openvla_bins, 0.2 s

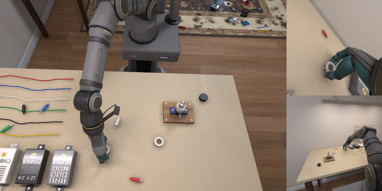R -137 197 641, -2 47 88, 13 87 -47, 30, tips 12 12 105, 20 55 106, 6 56 105. Base. Camera 677, 2 -48 -88

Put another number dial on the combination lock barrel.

131 115 108 128 133 137 45 129 132 127 128 127 128 128 126 127 128 128 128
